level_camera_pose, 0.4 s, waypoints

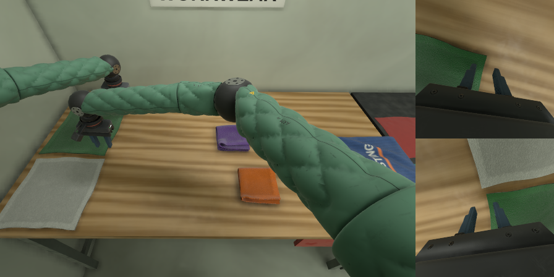R -420 639 529, -7 100 -1, -100 -7 0, 38. L -417 641 775, -7 100 0, 100 7 0, 38. Base. Head 0 48. Camera 1498, 0 75 66, 100 -1 0
R395660382493600499400493500038 L396660444493600500600507500038 B500500500 E500500

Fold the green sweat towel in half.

R391663382493600500400493500038 L394663444493600500600507500038
